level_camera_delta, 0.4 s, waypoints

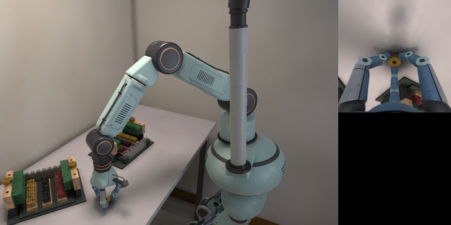R -219 697 690, -1 100 1, -84 0 -54, 22, tips 0 -18 145, 16 8 145, -18 10 146. Base. Camera 714, 1 44 90, 100 -2 0

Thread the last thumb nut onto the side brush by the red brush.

R499491503500497500497t500527483i465481472m536479470 B500500500
